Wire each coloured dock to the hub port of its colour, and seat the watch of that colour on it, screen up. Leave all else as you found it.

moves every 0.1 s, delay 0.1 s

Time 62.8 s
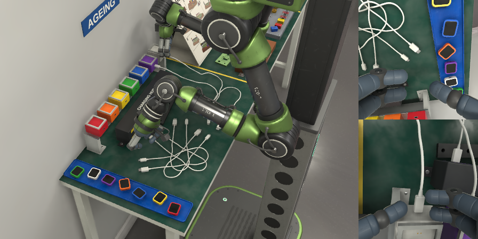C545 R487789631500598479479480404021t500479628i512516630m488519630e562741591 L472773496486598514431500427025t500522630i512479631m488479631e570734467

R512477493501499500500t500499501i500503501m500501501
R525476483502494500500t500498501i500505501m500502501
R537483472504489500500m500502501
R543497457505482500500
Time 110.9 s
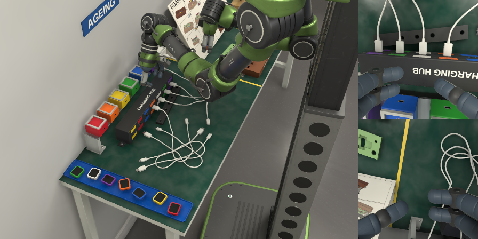C545 R528777626492600501487500401022t500480630i512519631m488519630e611740584 L476784578507599511450513414052t500535637i512467639m488465638e532735517

L507510418491501506500
L507515420489498504500
L506527435489498503500
L505542454492499504500
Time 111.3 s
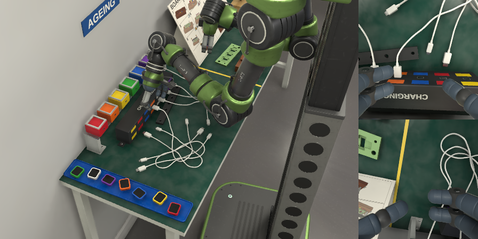C545 R528777626492600501487500401022t500480630i512519631m488519630e611740584 L478788551501600501450501414060t500539637i512462639m488463638e542742501

L504549474495500504500
L503549488497501503500
L502536496
L501521499
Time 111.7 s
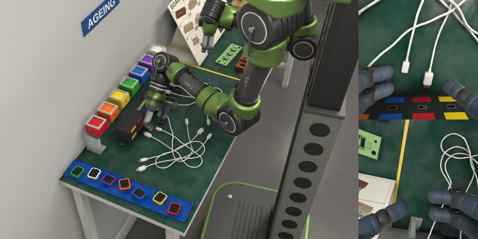C545 R528777626492600501487500401022t500480630i512519631m488519630e611740584 L479804545498600496449495414060t500539637i512462639m488463638e545742497

L501507500500500501500
hold
hold
hold
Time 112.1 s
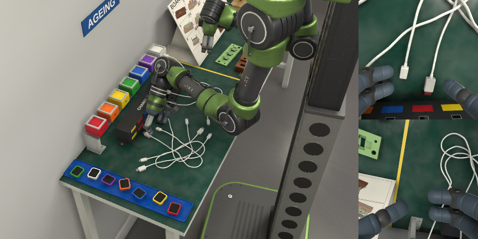C545 R528777626492600501487500401022t500480630i512519631m488519630e611740584 L479806545497600496449495414060t500539637i512462639m488463638e545742497

hold
L499511499503503498500
L498520498506505497500
L499524497506505497500
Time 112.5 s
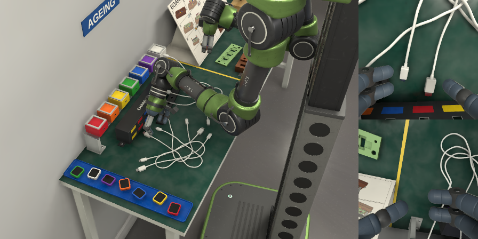C545 R528777626492600501487500401022t500480630i512519631m488519630e611740584 L479809545499600498447498415060t500539637i512462639m488463638e545743497

L500519498
L500512498
L500506498
L499503496
